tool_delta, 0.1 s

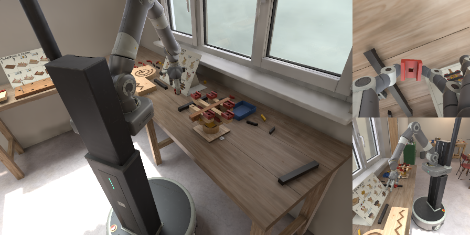R -67 659 1239, 0 100 2, -13 -2 99, 36, tips 0 -31 176, 30 104 172, 0 28 178, -30 104 172. Base. Camera 754, -7 58 81, 99 11 0

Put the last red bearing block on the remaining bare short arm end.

R495459463500501517485t500518494i500495503m500472489r500494503
